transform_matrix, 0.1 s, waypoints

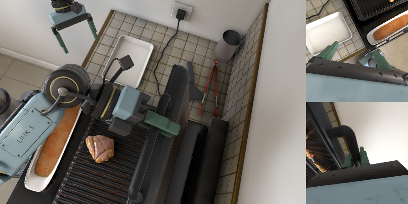R 711 -250 433, 92 -24 -30, 29 -9 95, 18. L 424 130 171, 30 -43 -85, -81 -59 1, 106. Camera 646 -389 883, 6 40 -92, 100 4 8
right matrix: 0.258 0.292 0.921 0.711 0.966 -0.087 -0.243 -0.250 0.009 0.952 -0.304 0.433; gripper: 0.018
left matrix: 0.503 -0.811 0.299 0.424 -0.688 -0.585 -0.430 0.130 0.523 0.011 -0.852 0.171; gripper: 0.106

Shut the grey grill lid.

right matrix: 0.259 0.294 0.920 0.711 0.966 -0.085 -0.245 -0.250 0.006 0.952 -0.306 0.432; gripper: 0.001
left matrix: 0.502 -0.811 0.301 0.424 -0.684 -0.585 -0.435 0.129 0.529 0.012 -0.848 0.172
